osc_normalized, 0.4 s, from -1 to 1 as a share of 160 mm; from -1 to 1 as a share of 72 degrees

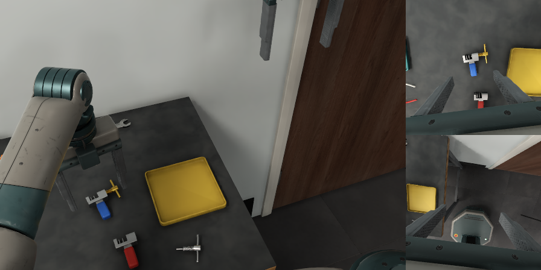R 587 69 1083, 0 0 -100, 0 -100 0, 128. L 520 521 879, -1 0 -100, 20 -98 0, 95. Camera 12 473 1506, 67 -23 -71, -34 -94 0

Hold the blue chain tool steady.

[0.000, -0.001, 0.000, 0.000, 0.000, 0.000, -1.00, 0.008, 0.002, -0.036, 0.000, -0.001, 0.005, -0.48]
